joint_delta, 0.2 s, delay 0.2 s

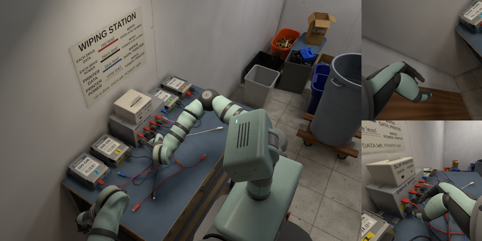R joints 93 39 -99 104 87 -129 -119, 561 -152 124, 78 4 -62, 5 -100 0, 9, tips 13 24 104, 13 55 105, 6 36 62. L joints 68 83 -45 131 113 -131 128, 421 314 232, -8 16 -98, -91 -42 0, 16, tips 13 -19 104, 13 -59 105, 6 -36 62. Torso joints 287. Base. Camera -31 488 1132, 38 -59 -71, -84 -54 0

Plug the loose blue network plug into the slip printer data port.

R521306514352578472512499t500500500i500500500m500500500 L500499500500500500500500t500500500i500500500m500499500 B500500500
